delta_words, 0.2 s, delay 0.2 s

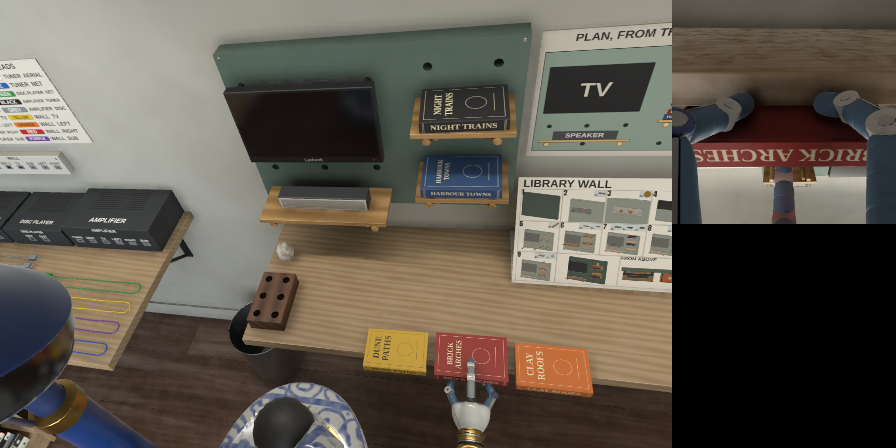R 125 1178 540, 18 0 98, -86 -49 15, 56, tips 0 -36 146, 31 18 147, -31 18 147. Base. Camera 1186, -13 73 67, 98 18 0

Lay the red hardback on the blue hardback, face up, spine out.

R up 1 away 2 tipaway 0 close 11t500509501i492495500m508495500
